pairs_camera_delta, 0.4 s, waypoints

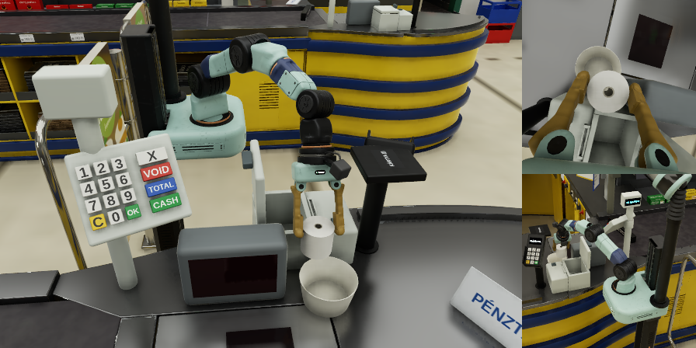R 106 98 740, 4 99 11, -100 5 -8, 59. Camera 651, 0 -83 -55

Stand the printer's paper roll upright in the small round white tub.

position x=+16 y=+54 z=+8 rotation rx=-0.3 ry=-8.1 rz=-5.9 grip=-4
